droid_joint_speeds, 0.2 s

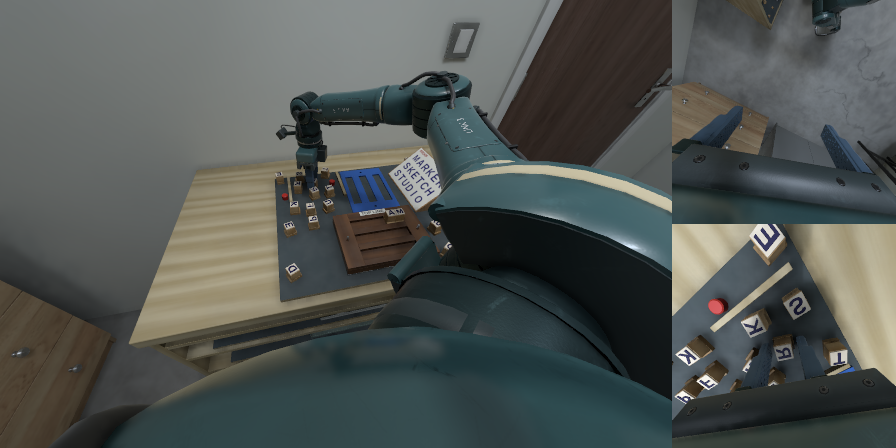R joints 98 55 -110 71 -81 78 -20, 533 -422 35, 1 0 -100, 55 -83 1, 35. L joints 101 89 -86 114 -84 102 -82, 349 431 147, 1 -1 -100, -95 30 -1, 110. Torso joints 365. Base. Head -46 46. Camera 85 -58 434, 48 -50 -72, -72 -69 0

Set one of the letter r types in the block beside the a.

[0.00, 0.00, 0.00, -0.01, 0.00, 0.00, 0.00, 0.98, 0.00, 0.00, 0.00, 0.00, 0.00, 0.00, 0.00, 0.00, 0.000, 0.000, 0.000, 0.00, 0.00, 0.00]
